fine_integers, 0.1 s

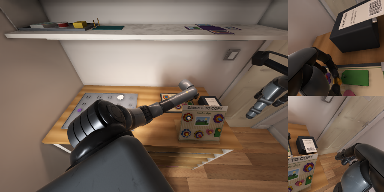R 505 13 390, 0 0 -100, 100 0 0, 96, tips 17 -13 122, 29 106 123, 6 107 125, -18 107 121. L 712 287 37, -1 -1 -100, -100 1 1, 3, tips 17 -32 107, 25 -58 109, 6 -45 63, -14 -43 56. Base. Head 54 44. Camera 99 66 625, 42 58 -70, 81 -59 0
50548,1266,38957,22208,22208,-5,9600,1683,-1271,12193,2906,10596,12349,560,10700,12461,-1797,10679,12108,71177,28709,3710,21979,-22224,-81,303,1695,-3188,10748,2494,-5805,10921,560,-4475,6314,-1354,-4260,5631,0,0,0,9405,7755

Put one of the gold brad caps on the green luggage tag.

50503,1270,38973,22212,22209,-8,9600,1682,-1267,12195,2905,10594,12350,560,10697,12462,-1797,10676,12109,72484,27728,2753,21771,-22560,15,38,1758,-3643,10618,2397,-5330,10687,560,-4478,6306,-1343,-4265,5624,0,9,0,9402,7755
